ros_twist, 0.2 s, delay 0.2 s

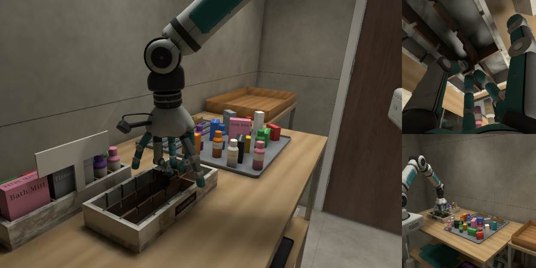R 629 171 68, -6 -7 -100, -16 -98 8, 16, tips 0 -16 147, 89 -29 145, 10 13 147, -9 13 147, -89 -29 145. Base. Camera 377 707 354, 32 -89 -32, -94 -35 5

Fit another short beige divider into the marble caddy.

twist: {linear: {x: 0.070, y: -0.116, z: 0.067}, angular: {x: 0.02, y: -0.04, z: 0.42}}
gripper: {position: 0.016}
thumb: {thumb_x: 0.000, thumb_y: 0.000, thumb_z: 0.000}
index: {index_x: 0.000, index_y: 0.000, index_z: 0.000}
middle: {middle_x: 0.000, middle_y: 0.000, middle_z: 0.000}
ring: {ring_x: 0.000, ring_y: 0.000, ring_z: 0.000}
little: {little_x: 0.000, little_y: 0.000, little_z: 0.000}
cmd_vel: {linear: {x: 0.000, y: 0.000}, angular: {z: 0.00}}
